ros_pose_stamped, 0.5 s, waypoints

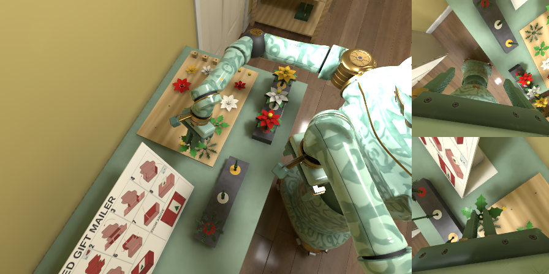R 646 -204 902, 33 17 -93, 47 -88 0, 14. L 411 28 1071, 0 0 -100, 0 -100 0, 110. Base. Camera 658 184 1696, -7 -45 -89, -97 24 -4
right_pose: {position: {x: 0.6462, y: -0.2043, z: 0.9020}, orientation: {x: -0.953, y: -0.237, z: -0.182, w: 0.043}}
right_gripper: {position: 0.0135}
left_pose: {position: {x: 0.4114, y: 0.0281, z: 1.0711}, orientation: {x: -1.000, y: -0.001, z: 0.001, w: 0.000}}
left_gripper: {position: 0.1100}
base: {forward: 0.0000, left: 0.0000, turn_left: 0.000}

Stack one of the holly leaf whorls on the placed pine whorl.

right_pose: {position: {x: 0.6080, y: -0.0125, z: 0.9132}, orientation: {x: -0.952, y: -0.241, z: -0.182, w: 0.043}}
right_gripper: {position: 0.0101}
left_pose: {position: {x: 0.4112, y: 0.0282, z: 1.0712}, orientation: {x: -1.000, y: -0.001, z: 0.000, w: 0.000}}
base: {forward: 0.0000, left: 0.0001, turn_left: 0.000}
